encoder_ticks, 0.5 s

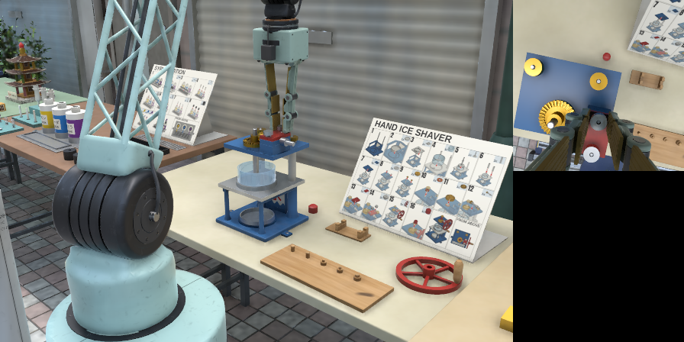R joints 72 22 109 0 49 -166, 233 -639 310, 0 0 -100, -100 -7 0, 29. Torso joints 31. Base. Camera -679 415 686, 65 -68 -35, -73 -68 -3
2872,2299,3289,2050,2602,155,29,31,0,0,2048

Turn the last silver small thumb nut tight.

2872,2300,3287,2050,2606,204,14,31,0,0,2048
